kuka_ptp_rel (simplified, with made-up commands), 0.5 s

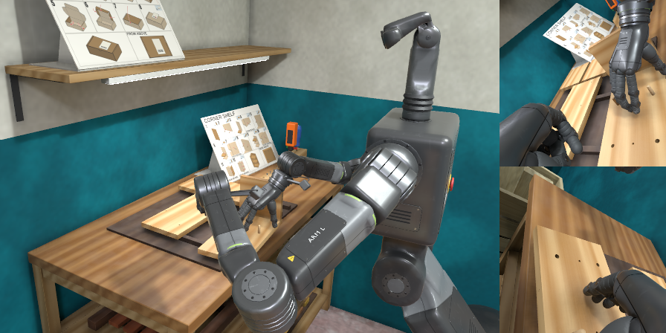R joints 38 34 -52 115 47 -68 2, 407 -44 61, 6 2 -100, 53 85 5, 96, tips 15 -12 123, 21 106 124, 4 106 126, -13 106 121, -27 102 103. L joints 35 57 -32 119 80 -57 -15, 428 170 164, 14 -22 -97, -53 81 -26, 12, tips 17 -28 107, 18 -66 108, 6 -43 74, -10 -40 66, -21 -39 60. Torso joints 313. Base. Camera -106 1038 689, 43 -84 -34, -88 -47 3

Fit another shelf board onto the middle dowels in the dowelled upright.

R: PTP_REL {A1 2.65, A2 1.89, A3 5.91, A4 9.81, A5 -1.88, A6 -5.04, A7 9.81}
R: GRIP(68.5)
R: SET_thumb({thumb_x -0.2, thumb_y 14.5, thumb_z 1.1})
R: SET_index({index_x 0.0, index_y -20.7, index_z 1.3})
R: SET_middle({middle_x 0.1, middle_y -21.1, middle_z -0.8})
R: SET_ring({ring_x 0.1, ring_y -20.5, ring_z 0.0})
R: SET_little({little_x 0.0, little_y -14.5, little_z 6.1})
L: GRIP(11.9)
